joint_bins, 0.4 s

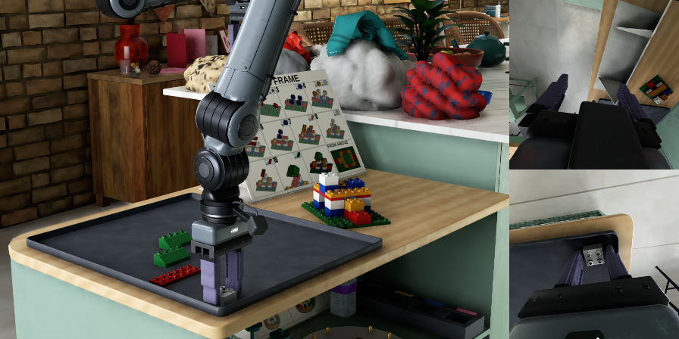R joints -18 56 -100 67 27 -12 -3, -160 -476 25, 0 0 -100, -100 -6 0, 43. L joints 23 -6 -13 82 1 -106 13, 546 118 326, 0 0 -100, 0 -100 0, 94. Torso joints 682. Base. Camera -1076 -1389 540, 72 66 -24, 68 -74 0

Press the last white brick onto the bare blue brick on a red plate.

128 129 128 130 128 127 127 56 128 128 128 128 128 128 128 255 128 128 128 128
